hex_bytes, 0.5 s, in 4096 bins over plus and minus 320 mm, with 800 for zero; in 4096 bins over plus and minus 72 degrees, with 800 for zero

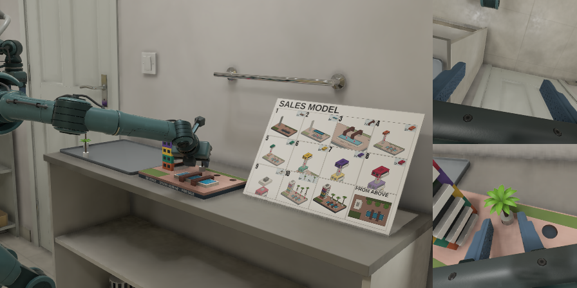R -47 362 1420, 21 59 78, 96 0 -26, 36. L -783 230 1812, 0 100 0, -74 0 68, 110. Base. Camera 1216, 0 21 98, 100 -2 0

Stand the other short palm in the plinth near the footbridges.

7EF55A69592080072CAB2800800800800800800000800800800
